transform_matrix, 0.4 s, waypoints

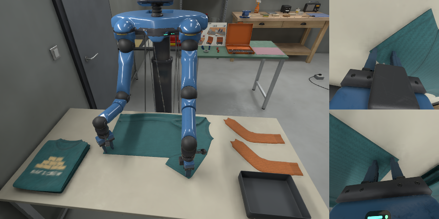R 603 -258 16, 0 0 -100, 72 -69 0, 35. L 711 235 15, 0 0 -100, -97 -23 0, 40. Base. Camera 1298 203 907, -78 -11 -62, -12 99 -3
right matrix: 0.695 0.719 -0.004 0.603 0.719 -0.695 -0.002 -0.258 -0.004 -0.001 -1.000 0.016; gripper: 0.035
left matrix: 0.227 -0.974 0.001 0.711 -0.974 -0.227 0.002 0.235 -0.002 -0.001 -1.000 0.015; gripper: 0.040
base: 0.000 0.000 0.000

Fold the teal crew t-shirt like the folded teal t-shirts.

right matrix: 0.695 0.719 -0.003 0.602 0.719 -0.695 -0.002 -0.258 -0.004 -0.001 -1.000 0.011; gripper: 0.029
left matrix: 0.227 -0.974 -0.001 0.710 -0.974 -0.227 0.002 0.234 -0.002 0.000 -1.000 0.011; gripper: 0.033
